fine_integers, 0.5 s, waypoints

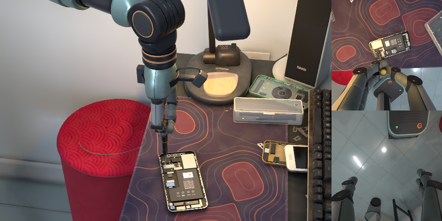R 433 -237 65, 0 0 -100, 0 100 0, 126, tips 0 -75 146, 12 74 147, -12 74 147. L 482 566 123, 6 -2 -100, 66 -75 5, 0, tips 0 5 145, 12 -5 146, -12 -4 146. Camera 1127 124 826, -63 44 -65, 58 81 -1
43250,-23691,6471,-2,-31399,32,12610,0,-7488,14559,1152,7362,14675,-1151,7362,14674,48241,56627,12335,29040,10957,833,0,0,545,14517,1152,-494,14649,-1152,-408,14620

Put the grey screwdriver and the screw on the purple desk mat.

43258,-23676,6458,-1,-31407,18,12610,0,-7487,14559,1152,7360,14675,-1152,7360,14675,47576,56497,12350,30244,-6004,373,0,0,-160,14211,1152,61,14439,-1152,-58,14450
